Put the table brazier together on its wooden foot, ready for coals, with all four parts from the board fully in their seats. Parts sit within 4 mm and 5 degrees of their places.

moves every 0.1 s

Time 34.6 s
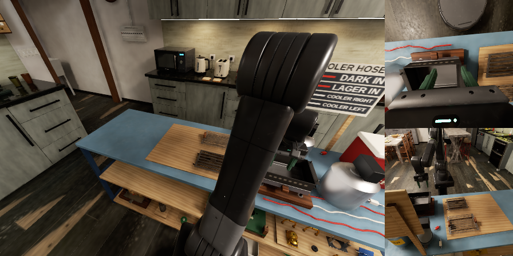C536 R589627355500600500406501535059e530516305

R458506530
R457506530
R458506530
R458506530501499501500
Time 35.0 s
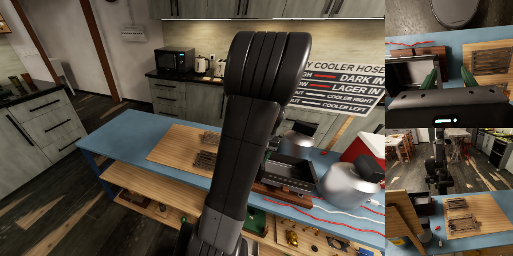C536 R571630368501600499406501535059e525516309

R458506530
R458506531
R458506531500499500500
R458506530
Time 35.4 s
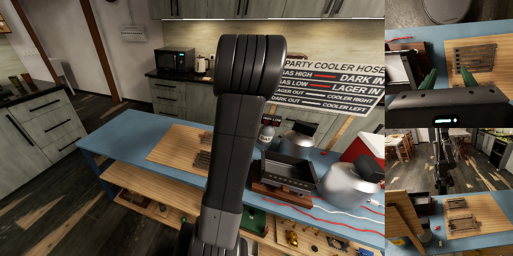C536 R552632382501600499406501534059e520518315

R458506530
R459507530
R464516526
R471525521501499501500
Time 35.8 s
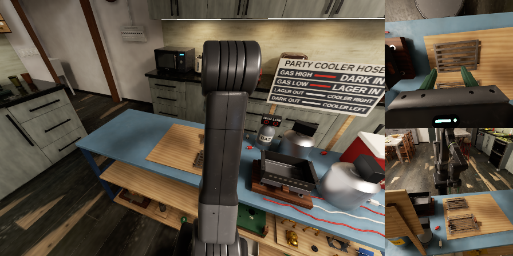C536 R535636394501600499406501534059e515521324

R482529514
R491529506
R497523501
R500515499
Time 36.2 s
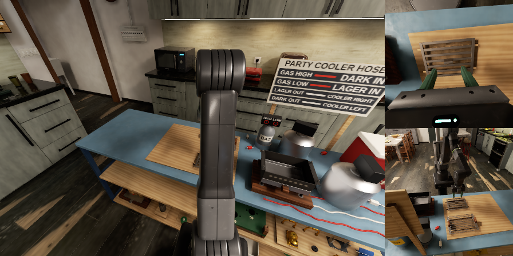C536 R529649398500600500406500533059e513525333

R500507498
hold
hold
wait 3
R501499499
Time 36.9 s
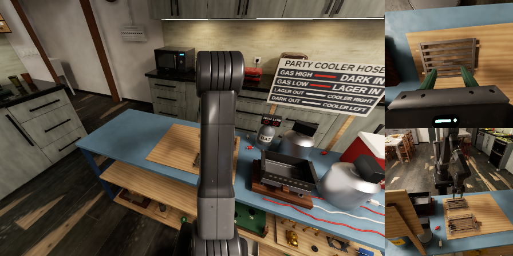C536 R529651398500600500406500533059e513526335

hold
R501499499
hold
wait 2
R500508499
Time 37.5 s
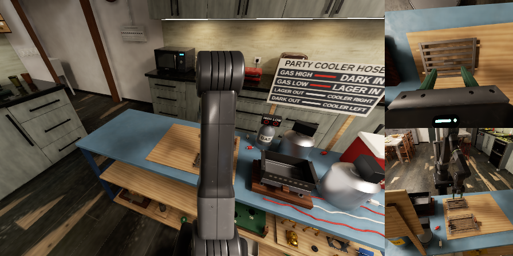C536 R530651398500600500406500533059e513526335

R500517499
R500523499
R500526498
R500525498
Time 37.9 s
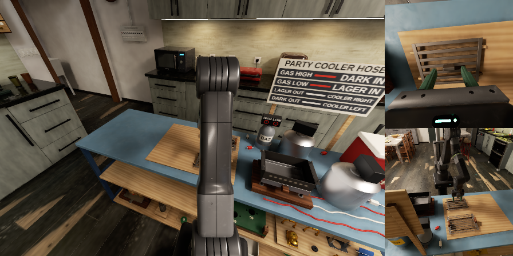C536 R530662398500600500406500533059e513530341

R500521498
R500515499
R500509499
R500505499
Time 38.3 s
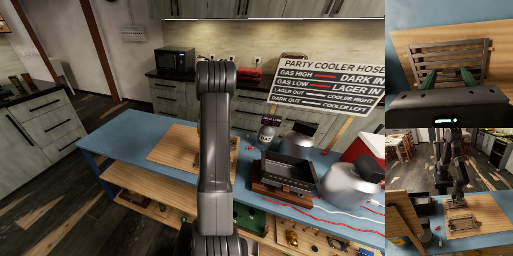C536 R530668398500600500406500533059e513533346

hold
hold
R501499499500500500460
R501499499500500500460
R500499499500500500460
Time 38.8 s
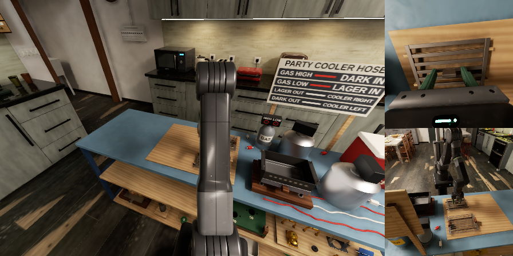C536 R530668398500600500406500533059e514534347

hold
R500499499500500500462
hold
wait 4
R500488500
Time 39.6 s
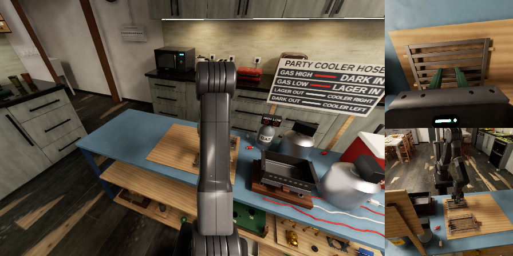C536 R530668397500600499406500533031e513534346

R501475499
R503460498501500500500
R506450497
R511446495
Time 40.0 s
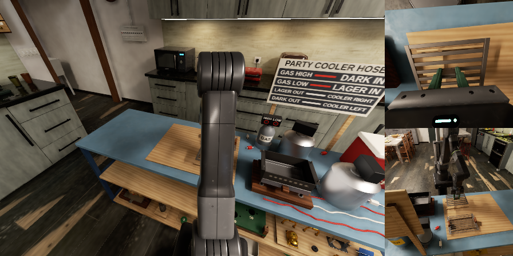C536 R532650397500600500406500533031e514527335

R516449494
R523453492501501500500
R529457489502501501500
R535463486
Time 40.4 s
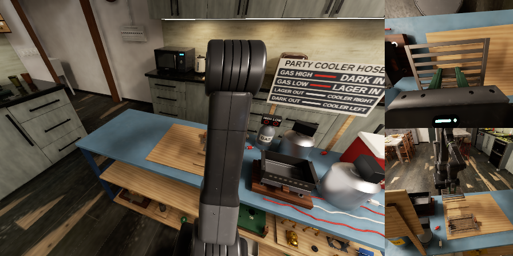C536 R543631393499600502406498534031e517520321

R540471484501500500500
R545480482502500500500
R547486481502501500500
R548492481502501500500
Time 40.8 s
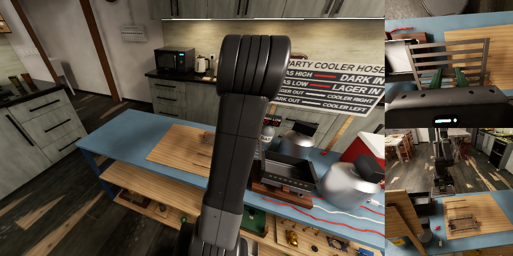C536 R562623385498600504406497534031e523518314

R548496481502501500500
R548499481502501500500
R548500481502501500500
R548500481502500500500
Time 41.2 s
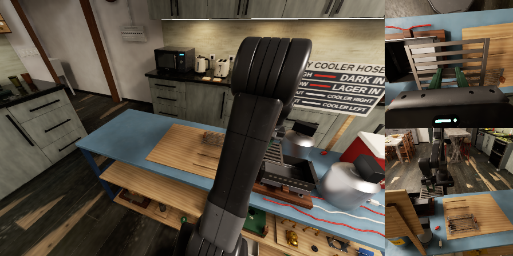C536 R584624377497600508406495535031e530519313

R548500481502500500500
R546502481502501500500
R543503482502501500500
R537504485
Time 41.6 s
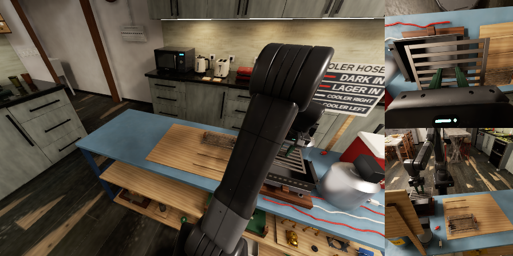C536 R604626370496599511407493535031e540521314

R529505488501500500500
R518506492
R509506496
R502503498
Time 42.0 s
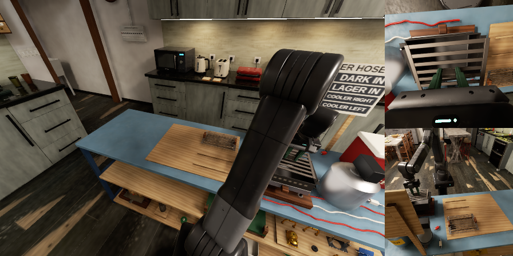C536 R611629367496599511407493535031e546524316

hold
hold
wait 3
R498497499
R497497499
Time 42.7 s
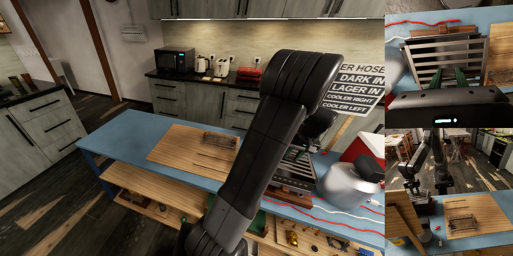C536 R611630367496599511407493535031e546524316

hold
hold
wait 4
R500502498
R500507497
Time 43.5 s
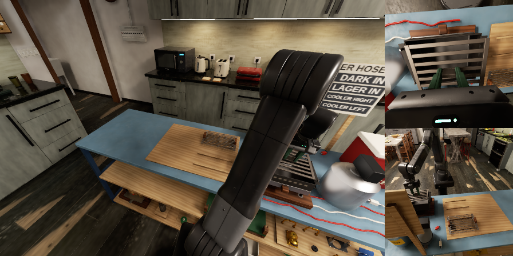C536 R611631367496599511407493535031e546524316

R500510497
R499509498
R500506496
R501503494
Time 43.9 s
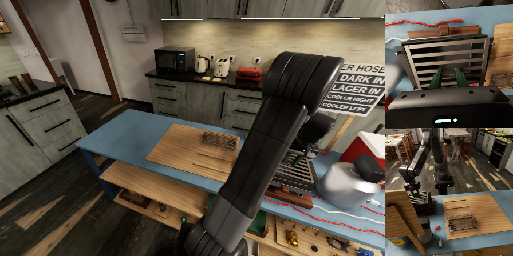C536 R611636365496599511407493535031e548525318

R500503495
R499505498
R499508500498500499500
R498511500495500499500
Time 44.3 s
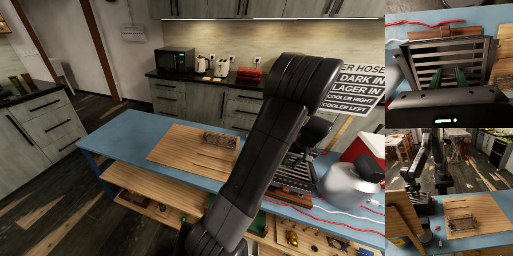C536 R612640365497600509407494535031e550526319

R498515501494500499500
R498515501494500498500
R498512500495500498500
R498509500496500499500
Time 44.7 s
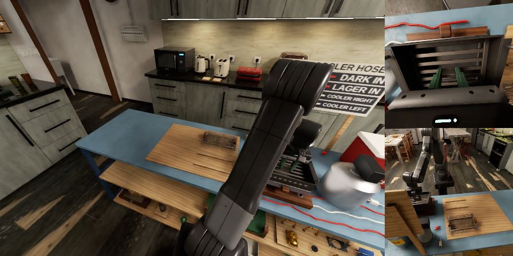C536 R611647365500600501407499536031e552529324

R499505499
R499502499
hold
hold
hold
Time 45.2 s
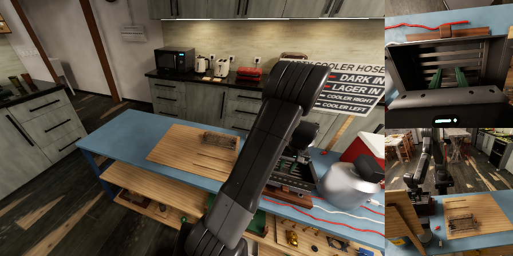C536 R611649365500600499407500536031e553530326

R499500499501500500518
hold
hold
hold
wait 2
